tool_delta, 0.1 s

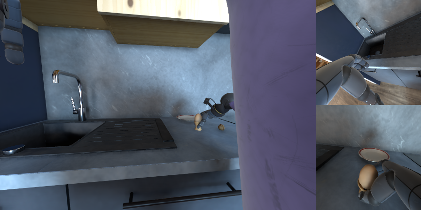R 224 167 569, -52 85 12, 20 -1 98, 24, tips 17 16 105, 26 56 106, 7 56 106. L -159 -55 109, 0 100 -1, 78 -1 -62, 83, tips 17 11 104, 26 -92 107, 7 -92 107. Head -52 6. Camera 194, 0 10 99, 100 0 0

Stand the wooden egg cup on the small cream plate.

R509501486500500500485t500510498i500492497m500497499 L500500500 E499500
